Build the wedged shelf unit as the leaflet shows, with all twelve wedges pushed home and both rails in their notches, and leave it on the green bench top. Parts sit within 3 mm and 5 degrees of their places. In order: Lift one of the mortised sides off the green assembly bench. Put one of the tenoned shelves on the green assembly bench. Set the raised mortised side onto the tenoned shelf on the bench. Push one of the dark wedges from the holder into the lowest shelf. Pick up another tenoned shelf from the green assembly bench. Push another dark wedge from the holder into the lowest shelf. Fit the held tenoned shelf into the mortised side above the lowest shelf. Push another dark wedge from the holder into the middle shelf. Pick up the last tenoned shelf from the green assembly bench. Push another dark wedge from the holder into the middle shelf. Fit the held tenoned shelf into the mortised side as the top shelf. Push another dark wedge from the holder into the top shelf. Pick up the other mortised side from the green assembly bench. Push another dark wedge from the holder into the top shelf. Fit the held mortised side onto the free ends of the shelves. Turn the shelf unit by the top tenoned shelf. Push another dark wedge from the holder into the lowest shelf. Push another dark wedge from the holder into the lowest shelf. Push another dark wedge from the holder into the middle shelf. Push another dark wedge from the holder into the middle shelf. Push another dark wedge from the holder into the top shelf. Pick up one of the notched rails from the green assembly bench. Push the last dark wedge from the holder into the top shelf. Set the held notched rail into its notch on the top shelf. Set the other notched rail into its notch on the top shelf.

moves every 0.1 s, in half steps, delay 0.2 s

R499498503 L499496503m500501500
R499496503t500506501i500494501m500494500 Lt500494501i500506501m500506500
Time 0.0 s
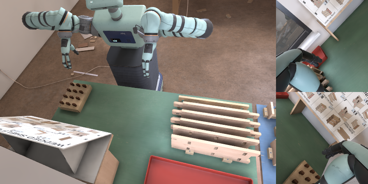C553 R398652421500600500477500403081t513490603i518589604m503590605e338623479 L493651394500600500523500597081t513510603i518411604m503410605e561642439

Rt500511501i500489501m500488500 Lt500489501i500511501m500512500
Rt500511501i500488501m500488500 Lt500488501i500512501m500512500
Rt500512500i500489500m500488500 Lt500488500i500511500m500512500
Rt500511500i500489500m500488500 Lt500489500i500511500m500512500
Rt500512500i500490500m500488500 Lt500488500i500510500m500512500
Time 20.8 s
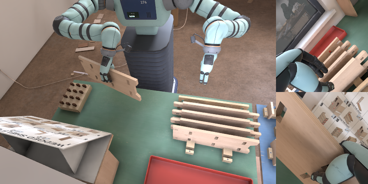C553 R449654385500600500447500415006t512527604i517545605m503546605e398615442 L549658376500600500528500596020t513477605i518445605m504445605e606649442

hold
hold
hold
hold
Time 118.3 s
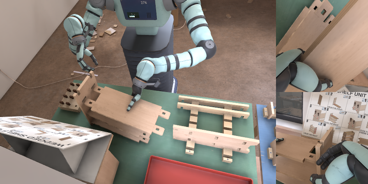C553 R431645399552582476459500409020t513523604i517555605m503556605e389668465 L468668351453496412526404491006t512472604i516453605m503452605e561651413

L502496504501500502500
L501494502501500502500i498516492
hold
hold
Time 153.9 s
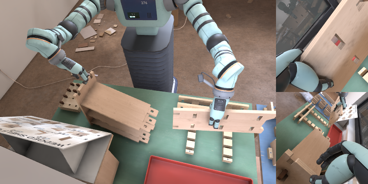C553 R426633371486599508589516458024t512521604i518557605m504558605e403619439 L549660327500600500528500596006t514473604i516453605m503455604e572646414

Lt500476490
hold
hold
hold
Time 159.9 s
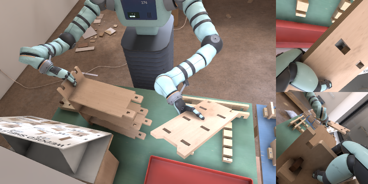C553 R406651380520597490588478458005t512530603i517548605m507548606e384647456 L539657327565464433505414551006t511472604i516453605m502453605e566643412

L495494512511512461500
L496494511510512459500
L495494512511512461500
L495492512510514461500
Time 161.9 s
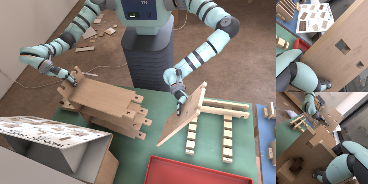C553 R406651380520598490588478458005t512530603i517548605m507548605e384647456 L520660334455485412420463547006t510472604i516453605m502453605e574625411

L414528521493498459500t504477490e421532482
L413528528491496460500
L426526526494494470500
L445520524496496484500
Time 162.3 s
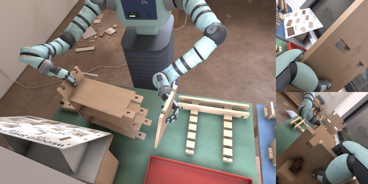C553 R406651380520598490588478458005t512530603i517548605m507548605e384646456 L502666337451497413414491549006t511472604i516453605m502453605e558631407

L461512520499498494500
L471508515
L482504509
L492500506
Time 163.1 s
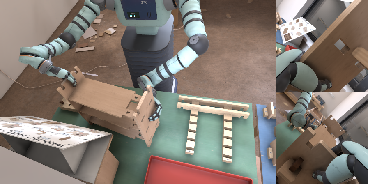C553 R406651381520597490588478458005t512530604i517548605m507548605e384646456 L489672342453501412412502547006t511472604i516453605m502453605e548638407

Rt504528487
hold
L500496500
L499496498499500498500
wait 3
L495494503498500501500
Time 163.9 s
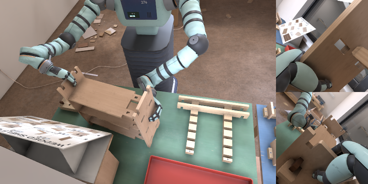C553 R406651381520597490588478458005t512530604i517548605m507548605e384646456 L489672342453501412412503547006t511472604i516453605m502453604e548637407

L491492505
L488490504499502503500
L490490503497502504500
L493492504
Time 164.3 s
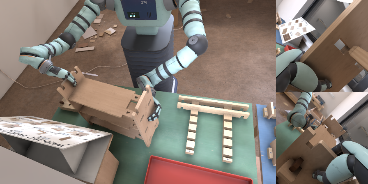C553 R406651381520597490588478458005t512530604i517548605m507548605e384646456 L488671342452500412412502548006t511472604i516453605m502453605e548638407

L493496504
L493498504t505476490m501507497
L494496505
L492496506
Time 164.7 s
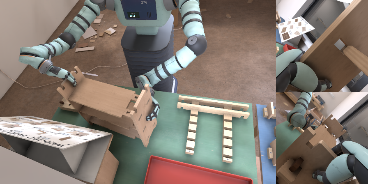C553 R406651381520597490588478458005t512530604i517548605m507548605e384646456 L486671343452498412412502548006t511472604i516453605m502453605e547638407

L491498505
L491498505
L491496505
L491496505
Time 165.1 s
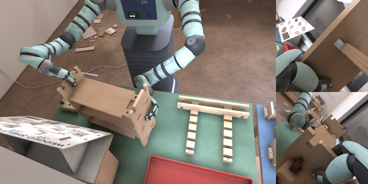C553 R406651381520597490588478458005t512530604i517548605m507548605e384646456 L485671343452498412412502548007t512472604i516453605m503453605e546639408

L490498507
L490498507
L489496505
L489496505
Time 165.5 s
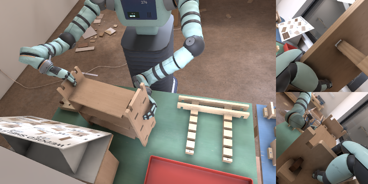C553 R406651381520597490588478458005t512530604i517548605m507548605e384646456 L483671344452498412412502548007t511472604i516454605m503452605e544639408

L491498505
L493498504
L496496505
L497496504
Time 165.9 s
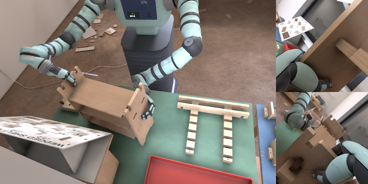C553 R406651381520597490588478458005t512530604i517548605m507548605e384646456 L481671345452499412412502548007t511472604i516453605m503453605e543640408

hold
hold
R506510499502498504500 L498504501499500503500t505470486i500517492m501510495
R515508495503498505500 L498512501501500506500t505469485i500518491
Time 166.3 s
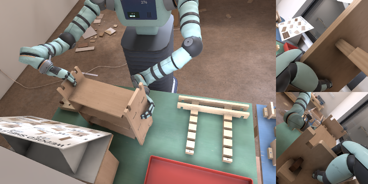C553 R406651381520597490588478458005t512530604i517548605m507548605e384646456 L481671345452499412412502548007t511472604i516453605m503453605e543640408

R521506492505500506500 L499514503503500505500t506469484
R521506492506500508500 L499510503503500505500
R521504492504500507500 L499504503
R522502491502500508500
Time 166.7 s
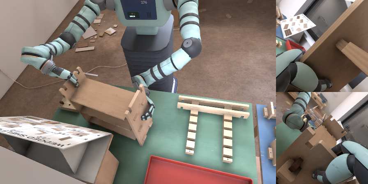C553 R410651379515599494589483458006t513529604i517547605m507548605e386644453 L481674345452498412412498548006t512472604i518454605m502453605e542642408

R522502491504500507500
R522500491504500507500
R519500493
R512500496501498502500
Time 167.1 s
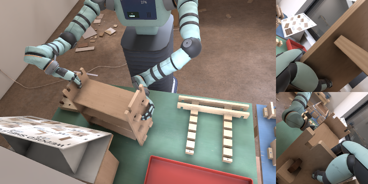C553 R414651377510599496590489457006t513529604i517547605m507548605e388642450 L481674345452498412412498548006t512472604i518454605m502452605e542642408

R504500500 L493498504
R501500502 L486494507
R496502505498500496500 L482492509i499519490m502512494
R492504506497500495500t504531485m497488494e502514504 L484490508
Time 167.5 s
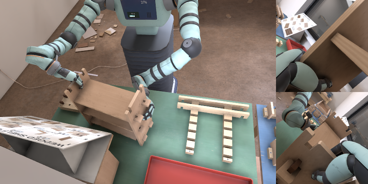C553 R415650376509600497590491458006t513528604i517546605m507547605e389641450 L480674346452498412412497548006t512471604i518453605m502452605e542642408

R490506507497500495500 L487488509
R493506508 L488488508
R496506505499500498500
R498508501 L493492504
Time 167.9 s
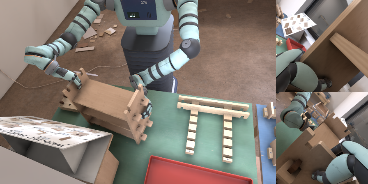C553 R412651378511599495590488458006t512528604i517546605m503547605e388643451 L478673347452498412412497548006t512471604i516453605m505452605e541642409

R501506502
hold
hold
R501504502
R501500502502500504500
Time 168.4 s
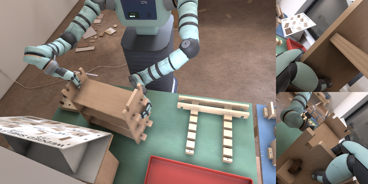C553 R412651378512599495590487458006t512528604i517546605m503547605e388643451 L478673347452498412412497548006t511471604i516453605m505452605e540642409

R502498504504500507500 L495490503
R502494504505500509500t503531485m501488493
R502490504505500509500 L498490505
R503486505505500509500 L498488505
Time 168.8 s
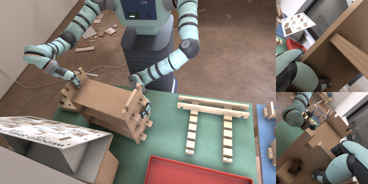C553 R411650378507600497590493457006t512528604i517546605m502546605e387642451 L477673347452498412412497548006t511471604i516453605m505452605e540642409

R504484507502500508500 L498488505
R505482509501500506500
R514484518502506504500m503487492 L507488501500506500500
R527484527501514502500 L513486495500512500500
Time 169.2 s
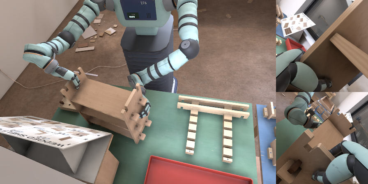C553 R411649378501600500590499457006t511528604i517546605m501546605e387639450 L477672347452498412412497548006t511472604i516453605m505453605e540642409

R537488533500518500500t503531484m502488493 L519490493500518500500t507469485
R544486538500520500500t502532484m498491495 L518494491500522500500
R552488541500524500500m497492496 L518494486500524500500e523460493
R558490543500528500500 L517494485500526500500
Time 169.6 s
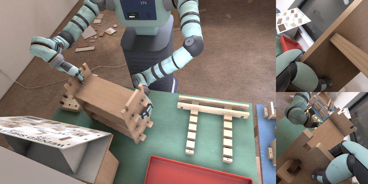C553 R418648384500600500584500446006t512527604i517546605m507546605e383643454 L479671345441498419419498559006t511472604i516453605m505453605e546636407

R560492543500530500500m500489494e496520511 L518492482500530500500
R566492542502530499500 L517492480500532500500
R572492540501532497500 L515494481500532500500
R575492538499534498500 L512494480500534500500
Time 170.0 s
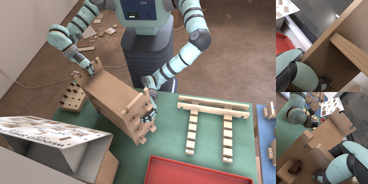C553 R431648393500600500569500428006t511528604i517546605m504546605e381647457 L481671341425497434434498575006t511472604i516454604m505453605e552628406

R577494537500534500500 L510492479500536500500t508469484
R579492532502534499500e522478473 L508492480502536499500
R578492525502534499500e533474463 L504494482502536499500
R579492523500534500500 L503492483500534500500
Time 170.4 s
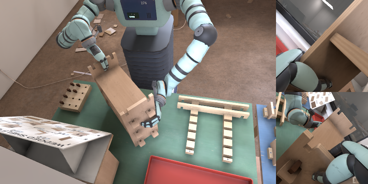C553 R448648400500600500548500412006t511528604i517546605m504546605e384643454 L483671336410497457457498590006t512472604i516454604m505453605e555624406

R576492517500534500500 L501494484500532500500
R574490514499532498500 L498492483500532500500
R570490509499530498500 L495492487500532500500
R564490506501528497500e562462464 L495492489500528500500
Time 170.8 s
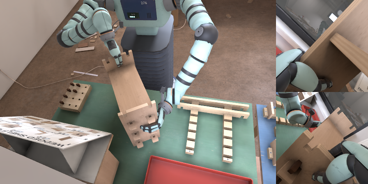C553 R465648403500600500524500403006t511528604i517546605m504546605e393633445 L482671333402497481481498598006t512472604i516454604m505453605e555625406

R558492504502526499500 L496492493500524500500
R551492503500522500500 L495492494500522500500
R543492501499520498500 L494492496500520500500
R534492501499516498500 L495492498500516500500
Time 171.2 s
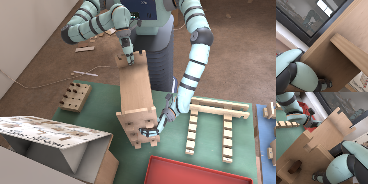C553 R478648403500600500504500400006t511528604i517546605m504546605e405623438 L481671330400497501502498600006t512472604i516454604m505453605e550630406

R518496504m500490495 L496498502
R503500505 L496500506t508469484i500519491m499512494
R498502505 L497502508
R498502505 L497504508
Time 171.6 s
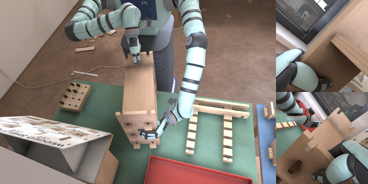C553 R483649403500600500497500400006t511528604i517546605m504546605e411621437 L481672329400497509509498600006t512472604i517454605m505453605e547634407

R498502505 L498502505
R500500504 L500500504i499517491m500510494
hold
hold
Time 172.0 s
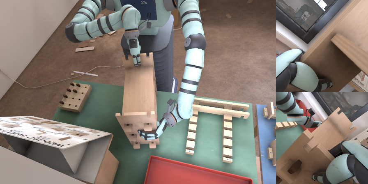C553 R482650403500600500497500400006t511528604i517546605m504546605e410622437 L480674330400498509509498600006t513472604i517454605m503453605e546636407

Li500519491m501509496
hold
R501500502t502525490i500485493m500493497 L502500504502500499500t505476490i500514493m501507497
Rt500509497i500495498m500497499 Lt501491498i499505498m500502499
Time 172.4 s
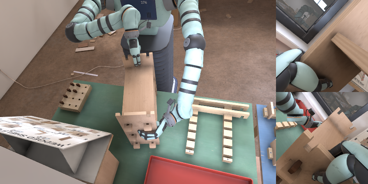C553 R482650403500600500497500400006t511528604i517546605m504546605e411622437 L480674330400498509509498600006t513472604i517454605m503453605e545637407

Rt500499500i501500500m500501500 Lt499500500i499500500m499500500
Rt501499500i503501500 Lt500501500i501499500m500499500
Rt501499500i501502500m500502500 Lt500501499i500498499m500498499
R499498503t501499500i500502500m500503500 L500496504t500501499i500498499m500498499
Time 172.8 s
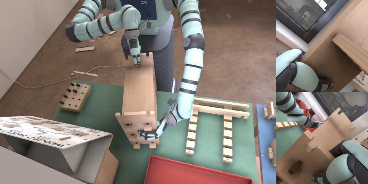C553 R482651403500600500497500400010t510525605i516547605m504548605e411623437 L480674330400498508509497600010t513474605i516452605m502452605e545637407

Rt501496499i500506500m500506500 Lt500504499i500494500m500494500
Rt501494499i501509500m500508500 Lt500507500i501491501m500491501
Rt501496500 Lt500507500m501493501
Rt501499500m499504500 Lt500505500
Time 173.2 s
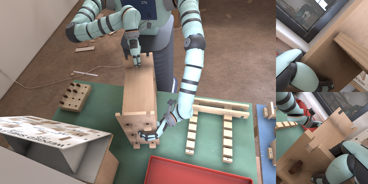C553 R483651403500600500497500400019t511522604i517553605m504553605e410623437 L481675330400498509509497600020t513478604i516446605m502446605e546636407

Li501498500m501498500
Rt501501500 Lt499501500
Lt500499500
Lt500498501
R499492503 L505496504
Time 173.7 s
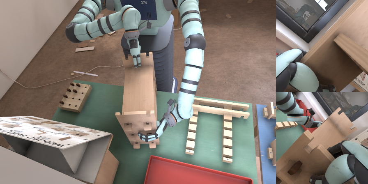C553 R483651403500600500497500400024t513521604i518557605m503557605e410623437 L480674330400498509509497600028t513482604i518442605m504441605e546636407

R499470503 L525496501t500498500
R499446503t500499500i500501500m500501500e506466499 L549496500t500498500
R500424504498502501500e509452500 L571496498
R497412504494500505500e508442503 L584498498t500497500i500502500m500502500
R489410501474490520500 L584500498506498508500t500496499m500501500
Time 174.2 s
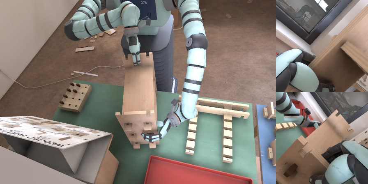C553 R482643403500600500497500400025t513520604i518558605m503558605e411615437 L488674329400498508509497600026t513480605i518441605m504441605e551636407

R478414500456480533500 L576498499514494518500t501486496i500508498m500504499
R464420496455468539500 L556498505523488533500t502475491i500515495m500508497
R453428490463458541500e464532505 L537498510533484548500t502476491i499515495m500509497
R446442487466454544500 L530496514539482554500t499510503i500494502m500499501
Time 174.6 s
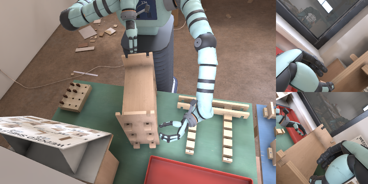C553 R479624402485596476510478403026t512520604i518558605m503558605e410605439 L506675328401487504506491599013t513471603i518447604m504444605e560638409

R447456484468454548500 L530494519540482556500
R450466485467456550500 L529492526538482557500
R454476485465460551500 L528492528538482557500t500507502m500498501
R455484487465460551500 L525492532535482556500
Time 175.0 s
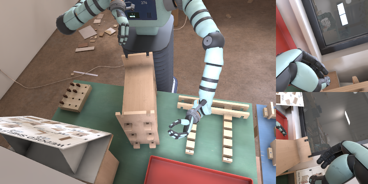C553 R468612397468578445551465421026t513520604i518558605m503558605e401616440 L513673330415450482502463593014t513472603i517446605m504446605e570639412

R455492487465460551500 L523492533535482556500
R457500486466462553500 L522492534536482558500
R459506485467464555500 L520492535534482559500
R462512483466466557500 L520494535530480559500e522516518
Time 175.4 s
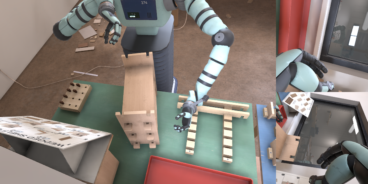C553 R458608392465546418583475451026t512520604i518558605m503558605e387626448 L521672335447428454511441580020t513477605i518444605m504445605e580641417

R467518483466468557500 L520496535528480560500e517520516
R469524484466468557500 L518498536526480561500e516524519
R471530483466466557500 L518500536526478561500e516526519
R476532483466466557500 L518500536529478562500e514524518
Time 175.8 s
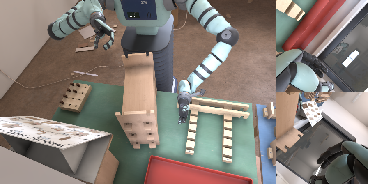C553 R451611388476510403597505477026t513520604i518558605m503558605e374630460 L526671342490428432529432568020t513477605i518444605m504445605e585645421

R478538482468464557500 L518504536531480561500
R482542482470462556500 L519504533528480560500
R486546480470462556500 L520506530528478560500
R491550478469460554500 L520508530526476561500
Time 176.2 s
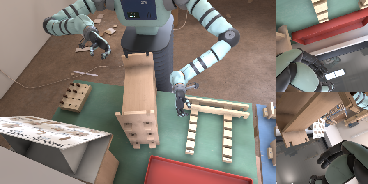C553 R446618383505480402590543496026t513520604i518558605m503558605e366625471 L532673349532450419550437559020t513477605i518444605m504445605e589649425

R494552479471460553500 L519510528524474560500e505524515
R494552480471460553500e534402474 L518512527524474560500e505520513
R498556479471458553500 L520514526525474559500e506520517
R506560477475452548500 L521514528525472559500e509520518
